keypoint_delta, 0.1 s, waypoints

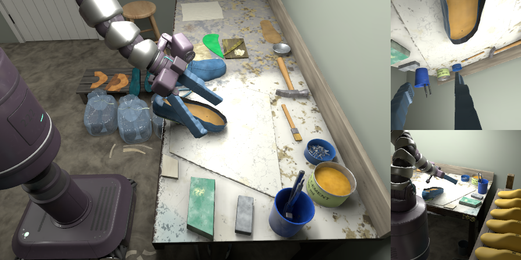R 43 497 534, 78 61 -12, 25 -13 96, 114. Camera 681, -2 76 65, 100 3 0

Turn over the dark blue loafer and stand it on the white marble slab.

R437532555523465489522459498
